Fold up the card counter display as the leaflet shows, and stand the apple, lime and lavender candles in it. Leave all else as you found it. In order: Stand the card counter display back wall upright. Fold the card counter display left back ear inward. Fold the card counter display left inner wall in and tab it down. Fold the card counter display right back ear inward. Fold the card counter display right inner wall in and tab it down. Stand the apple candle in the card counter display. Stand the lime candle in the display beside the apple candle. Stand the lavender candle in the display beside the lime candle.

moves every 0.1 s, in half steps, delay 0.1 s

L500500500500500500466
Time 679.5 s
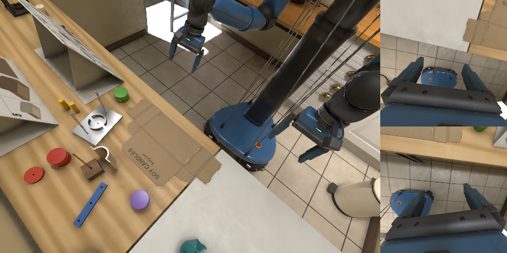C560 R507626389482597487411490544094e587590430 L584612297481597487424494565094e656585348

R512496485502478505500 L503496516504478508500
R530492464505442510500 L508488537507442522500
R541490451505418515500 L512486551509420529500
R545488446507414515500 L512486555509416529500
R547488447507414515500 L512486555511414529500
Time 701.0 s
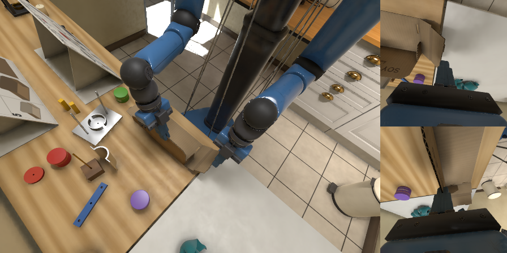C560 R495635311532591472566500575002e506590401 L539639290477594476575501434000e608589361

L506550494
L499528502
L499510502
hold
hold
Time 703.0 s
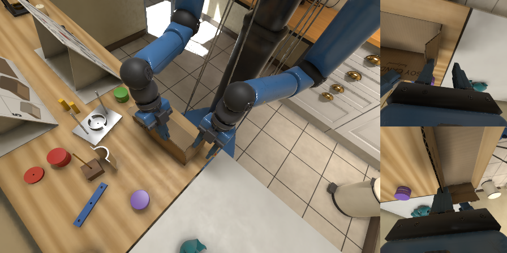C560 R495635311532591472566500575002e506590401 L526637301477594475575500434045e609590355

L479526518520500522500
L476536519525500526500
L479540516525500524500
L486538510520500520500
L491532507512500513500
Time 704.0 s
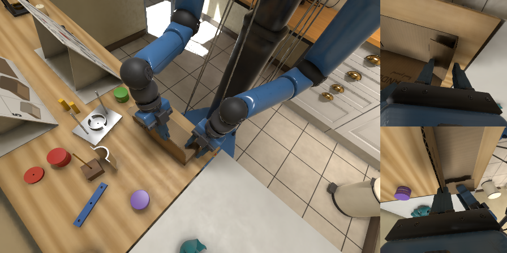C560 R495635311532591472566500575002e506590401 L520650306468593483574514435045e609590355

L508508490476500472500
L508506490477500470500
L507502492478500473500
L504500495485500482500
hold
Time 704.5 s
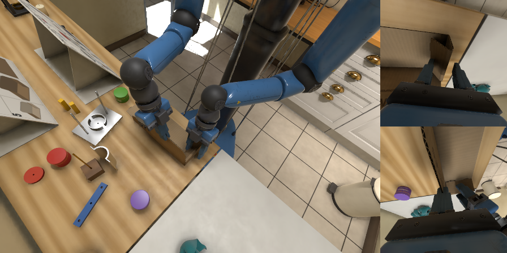C560 R495635311532591472566500575002e506590401 L522651305491592463574481435046e604591350

L501502496
L501502496500500500462
hold
hold
hold
hold
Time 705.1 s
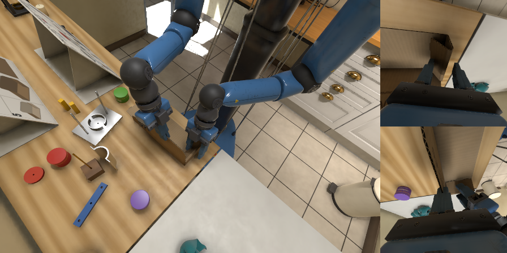C560 R495635311532591472566500575002e506590401 L522651305492592462573480435046e603591349

hold
hold
hold
L503506499501500498500
L500508500509500510500
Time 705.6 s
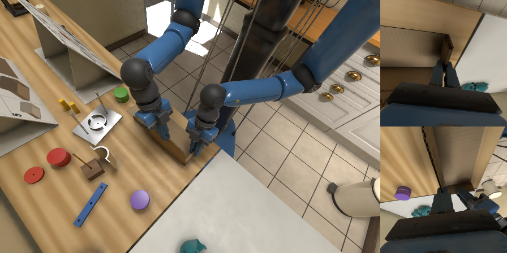C560 R495635311532590472567500575002e506590401 L522650305492592462574480435011e603591349

L500508500519500519500
L500512500514500515497
L500518500505500504497
L500524500
L500528500501500498500
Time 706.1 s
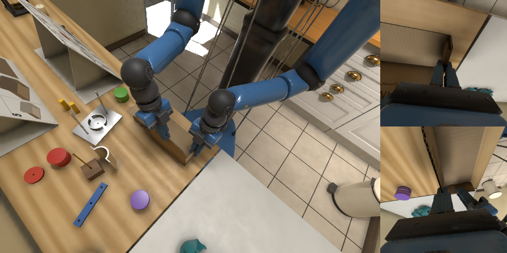C560 R495635311532590472567500575002e506590401 L522651305482594470575494434009e606590352

L500528500501500498504
hold
hold
hold
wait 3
L500520500501500498512
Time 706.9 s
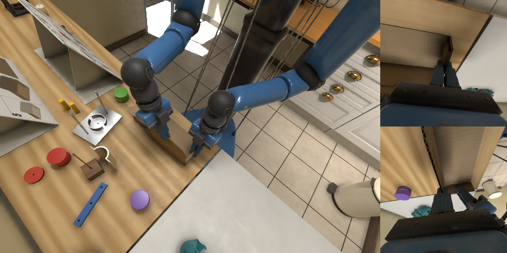C560 R495635311532590472567500575002e506590401 L522652305481594470575494434009e606591352

hold
hold
L498500499
L499476502503500503500
L497432501507500509500
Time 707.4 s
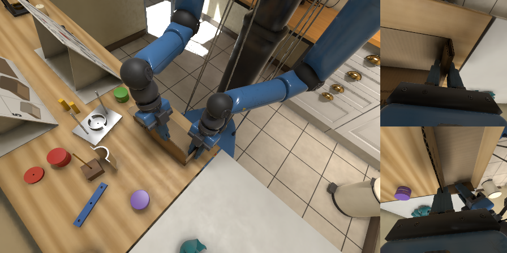C560 R495635311532590472567500575002e506590401 L522655305482594470575493434021e606591352

L504428495509500510500
L513468488
L512504485
L505518491
L501524498
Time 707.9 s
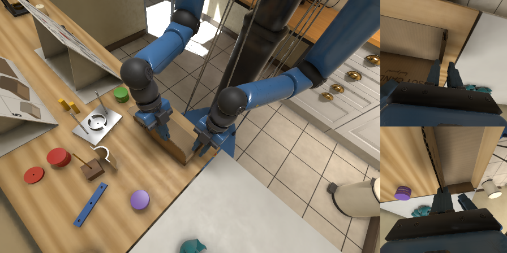C560 R495635311532590472567500575002e506590401 L524644303477594475575501434021e608590354

L500526500
L500528500
hold
L503528499
hold
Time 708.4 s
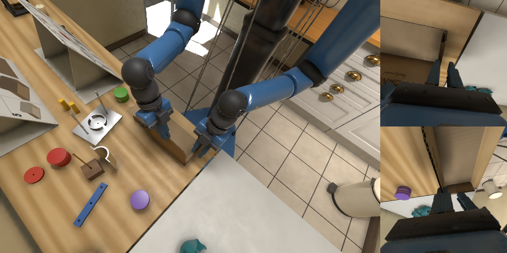C560 R495635311532590471567501575002e506590401 L524646303476594475575502434021e609590354

hold
R497506501 L503500499499498496540
R500500500 L499476504499498497540
R512500490 L482466534488500504540
R525498479501500503538 L472476566480502510540
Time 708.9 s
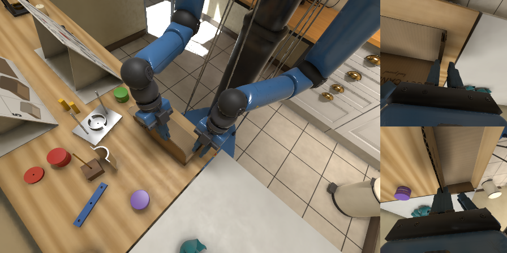C560 R495635311532590472566499575002e506590401 L524644303477594474575501434021e609590354

R522496485499500502500 L472504571479502512540
R510494495 L480532555484500509536
R501494498 L489564530492500506500
R496494501 L496584511
R480480514 L499572502500500500500
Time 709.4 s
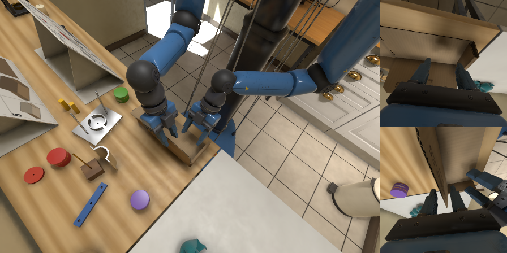C560 R499634308532591472566500575040e506589399 L518649318470587460575496434061e615589349

R464462530 L499544502
R459452538 L501522503
R457456538501502498460
R446482532502512494500
R438506525503524492500
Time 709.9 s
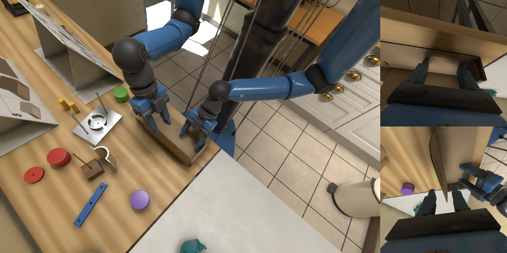C560 R491624316532590472567500574040e505590402 L518657318468586460575498434069e614589349

R436516524501530490500
R438516525502532488500
R443518522502532488500
R446522521501530490500 L504520501
R452534517501530490500
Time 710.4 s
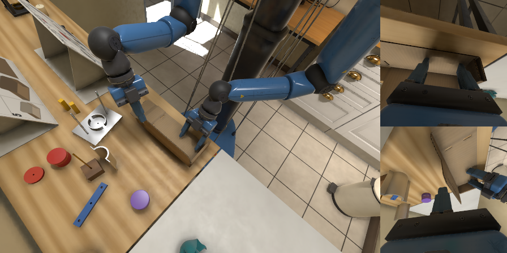C560 R475627322532588464584491554000e503590405 L518657318467586460575498434068e614589349

R459550513501532490500
R474570508501530490500
R487586502501530490500
R494592498501530490500
R497588503503530492500
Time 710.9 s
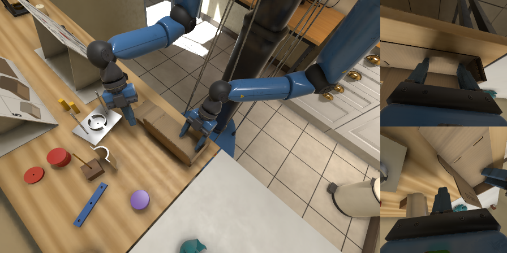C560 R466643325530585457594481528000e504591408 L518657318467586461575499434069e614589349

R504554525505530493500
R514518545506530496500
R526502545504532499500
R538502537503532503500
R542504524506530508500
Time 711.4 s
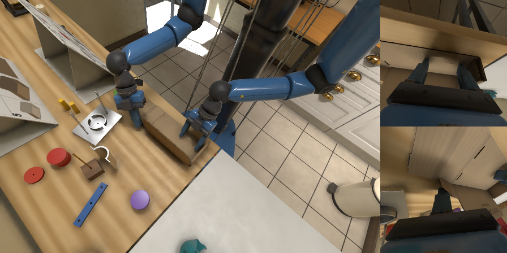C560 R469655333521585452597476498000e512591417 L518657318467586461575499434069e614589349

R540504512506530513500
R538504501505530515500
R540502489504532512500
R534500476500532511500
R525500466499530508500
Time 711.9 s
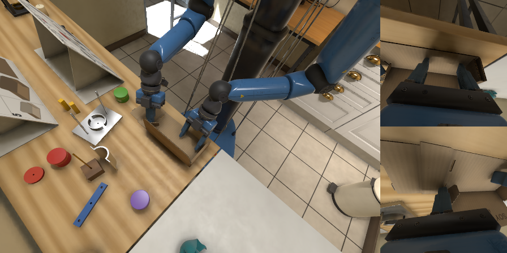C560 R480655335496589454594487468000e520590431 L518657318467586460575499434069e614589349

R515500463499530497500
R508500467496532488500
R501500475495532483500
R498500482495528483500
R495498485495516490500
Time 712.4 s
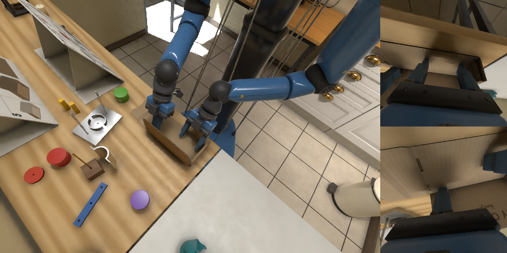C560 R485655328486589456580484442000e516591429 L518657318467586461575499434069e614589349

hold
hold
R489500524499498497500
R480500555500496489500
R472502556500494477500
